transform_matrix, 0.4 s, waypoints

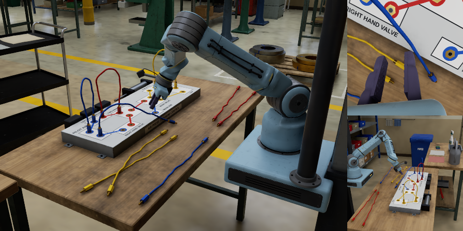R 567 47 126, 37 29 -88, 63 -78 1, 26. Base. Camera -180 1164 685, 46 -79 -42, -86 -50 1
matrix: 0.684 0.626 0.374 0.567 0.556 -0.779 0.289 0.047 0.472 0.011 -0.881 0.126; gripper: 0.026
base: 0.000 0.000 0.000

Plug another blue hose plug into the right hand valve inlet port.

matrix: 0.489 0.867 0.097 0.540 0.851 -0.498 0.166 -0.050 0.192 0.002 -0.981 0.102
